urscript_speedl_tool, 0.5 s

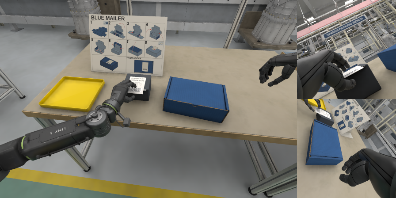R 394 287 368, -1 100 1, -57 -1 82, 9, tips 13 29 104, 17 50 105, 4 50 105, -11 51 102, -23 52 92. L -64 392 436, 43 58 69, -8 79 -61, 31, tips 13 -18 104, 17 -61 105, 3 -61 105, -11 -61 102, -23 -63 92. Base. Head 0 45. Camera 471, 0 71 71, 100 0 0

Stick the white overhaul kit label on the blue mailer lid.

speedl(in_tool([0.000, 0.000, 0.000, 0.00, 0.00, 0.00]), a=5) # right
rq_move(227) # right
set_thumb([0.000, 0.000, 0.000]) # right
set_index([0.000, 0.000, 0.000]) # right
set_middle([0.000, 0.000, 0.000]) # right
set_ring([0.000, 0.000, 0.000]) # right
set_little([0.000, 0.000, 0.000]) # right
speedl(in_tool([-0.001, -0.002, 0.001, 0.00, 0.00, 0.00]), a=5) # left
rq_move(174) # left
set_thumb([0.000, -0.008, 0.000]) # left
set_index([0.000, 0.008, 0.000]) # left
set_middle([0.000, 0.010, 0.000]) # left
set_ring([0.000, 0.010, 0.000]) # left
set_little([0.000, 0.010, 0.000]) # left
set_base([0.000, 0.000, 0.000])
set_head([0.00, 0.00])
